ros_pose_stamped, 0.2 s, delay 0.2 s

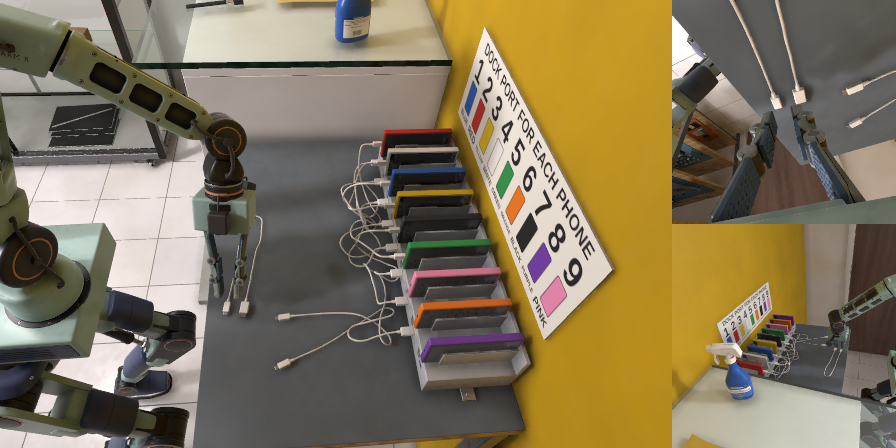R 375 -37 58, -7 -46 -88, 99 -16 1, 22. Base. Camera 503 -477 802, 9 61 -79, 99 -10 4
pose: {position: {x: 0.3750, y: -0.0368, z: 0.0580}, orientation: {x: 0.740, y: 0.627, z: -0.182, w: 0.160}}
gripper: {position: 0.0220}
base: {forward: 0.0000, left: 0.0000, turn_left: 0.000}

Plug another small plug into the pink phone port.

pose: {position: {x: 0.3701, y: -0.0355, z: 0.0567}, orientation: {x: 0.750, y: 0.615, z: -0.187, w: 0.154}}
base: {forward: 0.0001, left: 0.0000, turn_left: 0.000}
